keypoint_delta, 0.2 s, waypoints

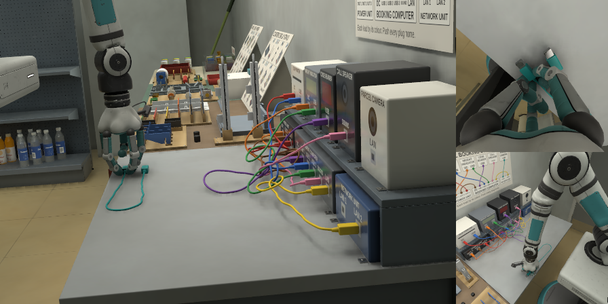R -270 362 1446, 0 100 1, 4 1 -100, 30, tips 0 28 100, 14 -4 148, 12 17 146, -12 17 147, -14 -4 148. Base. Camera 379, -2 23 97, 100 7 0

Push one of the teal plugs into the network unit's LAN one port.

R500501499500501496499501505t500500500i489501495m500500501r500500500l512502494 B500500500
